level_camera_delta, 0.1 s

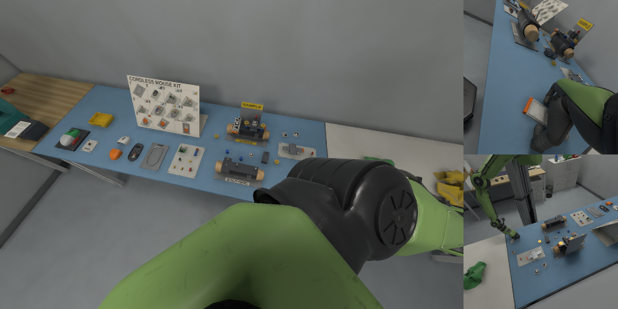R 423 807 200, 1 100 1, -61 0 79, 29, tips 15 17 107, 16 78 107, 6 44 74, -10 40 66. Base. Camera 803, 0 88 48, 100 0 0

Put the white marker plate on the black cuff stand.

R500502500500500501501t500499500i500500501m500500500r499500500 B500500500
